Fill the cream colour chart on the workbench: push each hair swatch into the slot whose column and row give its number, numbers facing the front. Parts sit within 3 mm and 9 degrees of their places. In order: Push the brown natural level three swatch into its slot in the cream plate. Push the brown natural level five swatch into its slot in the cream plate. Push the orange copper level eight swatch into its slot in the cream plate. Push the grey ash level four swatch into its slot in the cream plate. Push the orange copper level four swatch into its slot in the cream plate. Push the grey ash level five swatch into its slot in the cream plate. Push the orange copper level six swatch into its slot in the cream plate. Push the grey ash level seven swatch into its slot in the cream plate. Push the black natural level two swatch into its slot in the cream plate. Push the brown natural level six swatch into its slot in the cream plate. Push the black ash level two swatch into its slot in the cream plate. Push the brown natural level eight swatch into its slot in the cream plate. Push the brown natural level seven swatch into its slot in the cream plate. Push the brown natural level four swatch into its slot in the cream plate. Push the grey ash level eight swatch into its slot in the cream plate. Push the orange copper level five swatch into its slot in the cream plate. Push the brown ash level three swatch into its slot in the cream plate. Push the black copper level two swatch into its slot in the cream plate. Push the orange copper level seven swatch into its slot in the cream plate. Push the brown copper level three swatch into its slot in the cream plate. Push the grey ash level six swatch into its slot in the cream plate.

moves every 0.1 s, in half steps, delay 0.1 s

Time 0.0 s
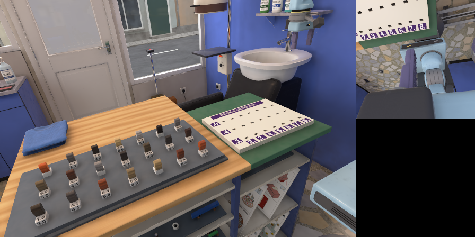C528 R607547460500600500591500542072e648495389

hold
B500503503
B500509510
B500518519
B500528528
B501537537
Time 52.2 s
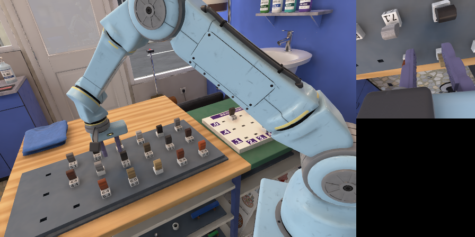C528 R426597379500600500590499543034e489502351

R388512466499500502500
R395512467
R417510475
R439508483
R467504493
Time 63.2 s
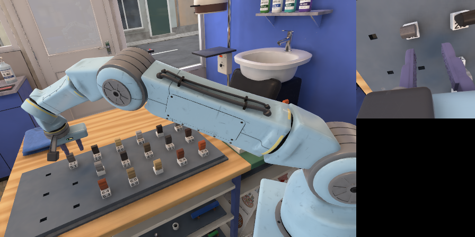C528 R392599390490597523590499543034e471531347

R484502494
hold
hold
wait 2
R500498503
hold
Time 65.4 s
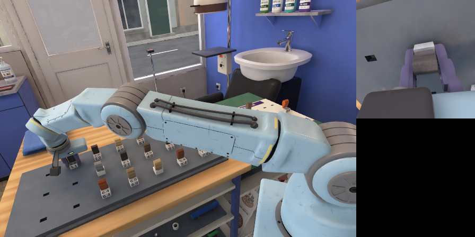C528 R389615394489597523590500544025e468545351

R500484500
R500466500
R500440500
R504422501
R526430503
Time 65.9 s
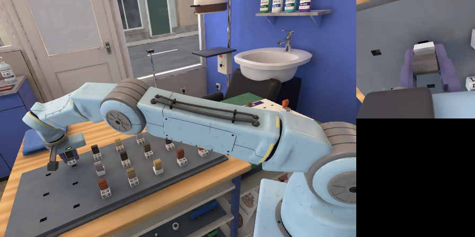C528 R389605394489597523590500544025e469539350

R549454507
R560464509
R572470511500500500500
R586480512
R599484515
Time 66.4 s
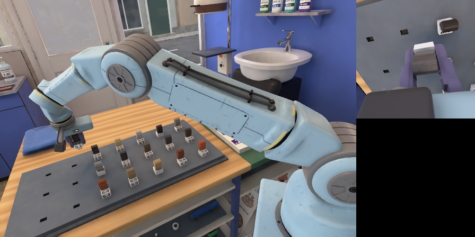C528 R404593396488597523590500544025e480513349

R608488517
R620490519
R625492519
R628494518501502498500
R628496518
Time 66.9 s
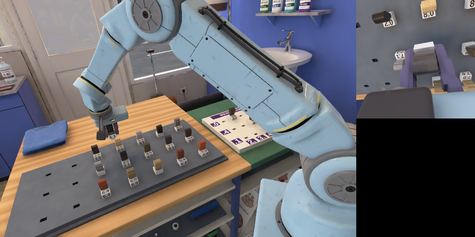C528 R436590401488597523590500544025e498492350

R628498521498502499500
R627498520
R625500519
R625500519501502498500
R627500520
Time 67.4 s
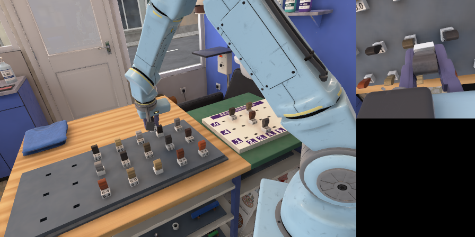C528 R470590406489597523590500543025e517480353

R624500520
R627502520
R624504520
R627504520
R622504519500502500500
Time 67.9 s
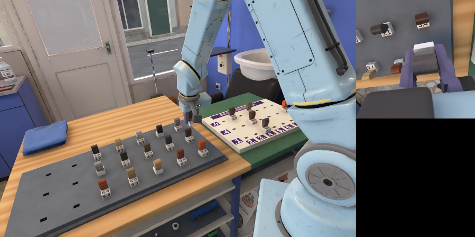C528 R505590412489597524591500542025e537474359

R615504518
R618504521e561494514
R624506520e559496513
R628506518501502498500e564500514
R627506520e562502516
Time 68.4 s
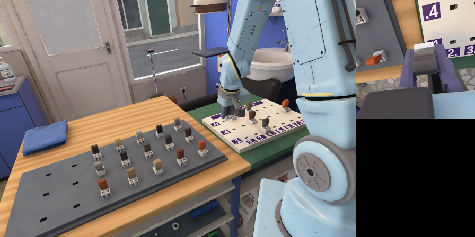C528 R538592417489597524591500541025e556473363

R622508519e561506517
R620510519498500499500e566510518
R620512519e571514518
R618512518e572516516
R595510514
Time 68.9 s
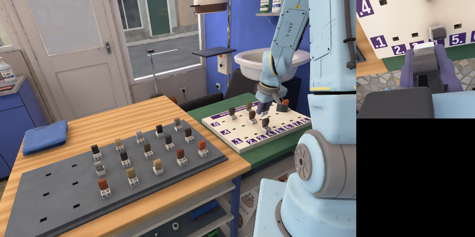C528 R572594422489597523592500540025e575476368

R568508510
R537506505
R512502502
hold
hold
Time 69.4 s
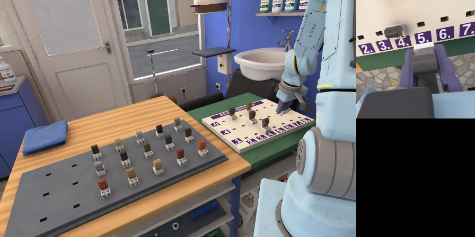C528 R584596424489597523591500540025e580477369

R495518509
R492536516
R492544519
R494542516
R495542512
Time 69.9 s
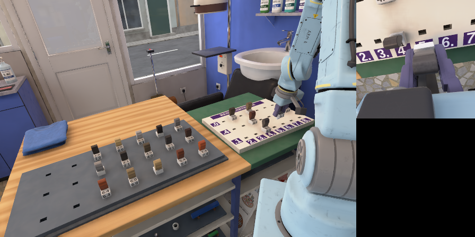C528 R583603428490597523591500540025e583483377

R495542509
R499534504
R499528502
R500524500
R500524500
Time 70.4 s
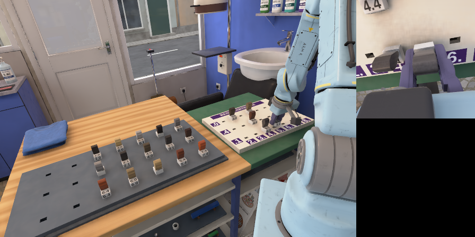C528 R582613429489597523591500540025e588489384

hold
R500504500
hold
hold
R498500499500500500510
R496498499500500500509
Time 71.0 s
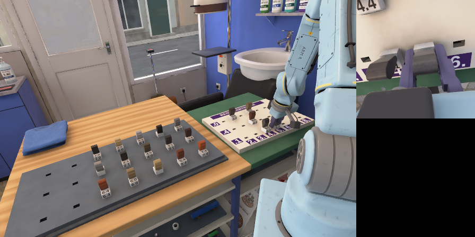C528 R582615429490597523591500541026e589490385

hold
R498498499
hold
hold
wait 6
R500480500
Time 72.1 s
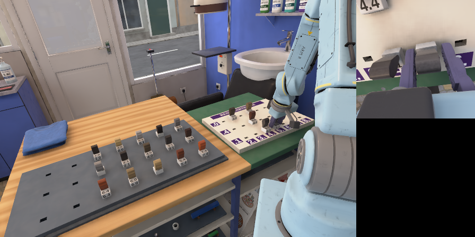C528 R581615429490597524591500541034e588490385

R498456499
R497436497
R491432495
R457440480
R419456463
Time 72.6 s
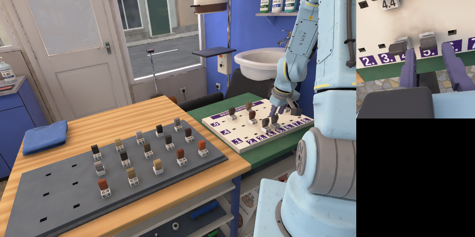C528 R577599427490597524591500540034e578479374

R398470454498500499500
R396484452496500499500
R389490449496498499500
R387492448494498498500e430486468
R386494446493498496500e435490469
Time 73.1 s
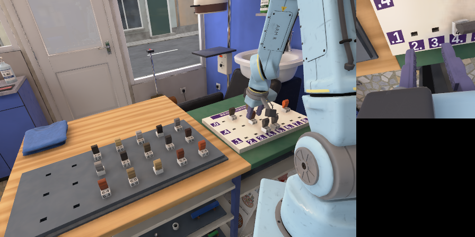C528 R548594413491597520591500541034e557473363

R389498449494500498500e438494471
R387500448493500499500e440498476
R384500445493500499500e443500478
R389500449494500498500e446504481
R392502449493500496500e441508480
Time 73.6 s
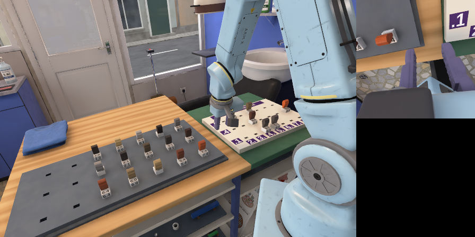C528 R517594399494599515591500542034e541472356

R390504450491500498500e438510477
R387504448493500499500e436512477
R387504448494500498500
R386504446494498498500
R387506448493498499500
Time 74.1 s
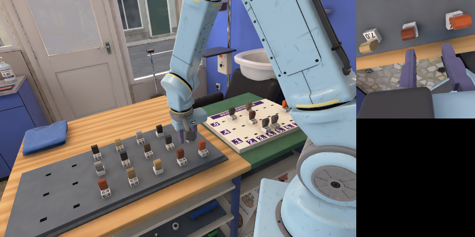C528 R487595384497600509591499542034e523476349

R389506446493500499500
R387508448494500498500
R389508449493498496500
R390510447494498498500
R389510446493500499500
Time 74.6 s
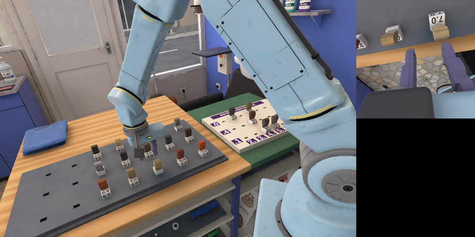C528 R456597370499600503590499543034e505484344

R390512447
R394512453497500500500
R414512459498498499500
R438510471
R469504487
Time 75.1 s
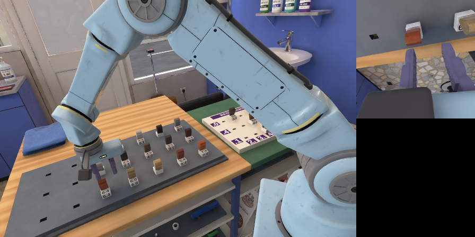C528 R431600358501600500590499543034e490496339

hold
R500500500
hold
hold
hold
R502526501
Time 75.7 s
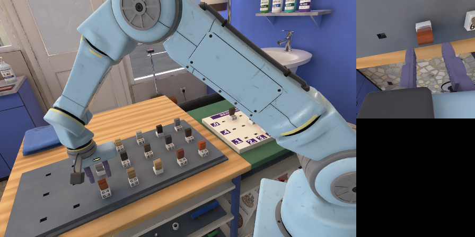C528 R430600357500600500590500543034e490496338

R502550501
R500562500
R500554500
R502540501
R502524501500498500466
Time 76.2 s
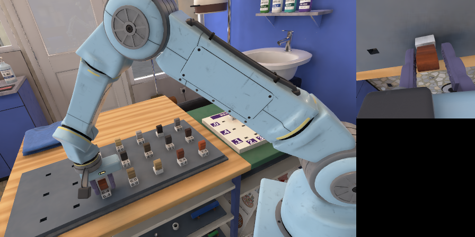C528 R430614357500600500590500543034e484504340

R502510501
R503504503
hold
hold
R500500500
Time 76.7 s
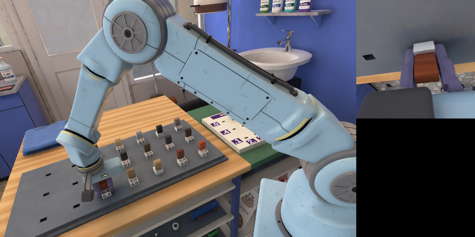C528 R430615358500600500590500544025e484504341

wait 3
R500486500
R500468500
R501440498
R506420502
R535422521
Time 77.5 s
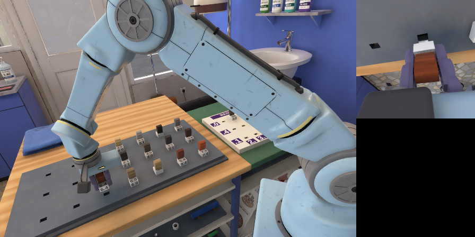C528 R431603358500600500590500544025e489497339

R568436541
R590456554
R602474562
R608486564500502500500
R606490563
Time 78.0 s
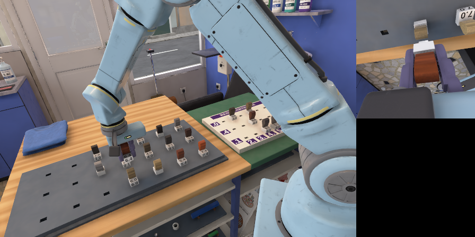C528 R455592372500600500590500544025e507484345

R608490564
R607494566
R608496564
R608498564501502498500
R606498563
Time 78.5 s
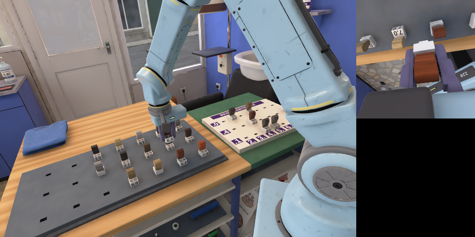C528 R484590390500600500590500543025e523477353

R608500564
R608500564
R605500564500502500500
R608502564
R608504564
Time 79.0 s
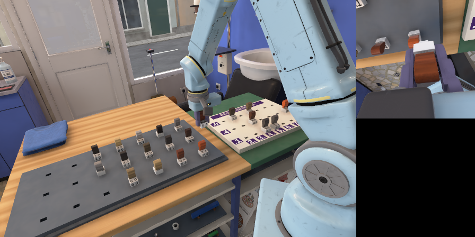C528 R514591408500600500591501542025e537476362

R606504563
R607504566501502498500
R605504564
R606506563e556516542
R606508563
